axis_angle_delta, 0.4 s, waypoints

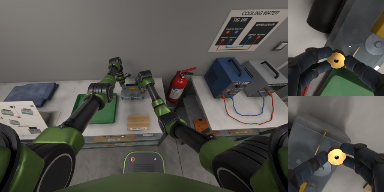R 651 24 959, -7 -5 -100, -81 -58 8, 17, tips 0 -19 144, 12 15 146, -12 16 146. L 697 191 960, 8 4 -100, -90 -42 -9, 17, tips 0 20 144, 12 -14 145, -12 -14 145. Base. Head 0 57. Camera 107 1 1719, 54 0 -84, 0 -100 0

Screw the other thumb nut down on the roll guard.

right position: -0.2 0.0 0.1; rotation: -0.18 -0.07 -0.98 0.4; gripper: 1.6; thumb: 0.0 0.0 0.0; index: 0.0 0.0 0.0; middle: 0.0 0.0 0.0
left position: -0.1 -0.1 0.0; rotation: 0.26 0.12 -0.96 0.4; gripper: 1.6; thumb: 0.0 0.1 0.0; index: 0.0 0.0 0.0; middle: 0.0 0.0 0.0
base: 0.0 -0.1 0.0
head: -0.1 -0.1
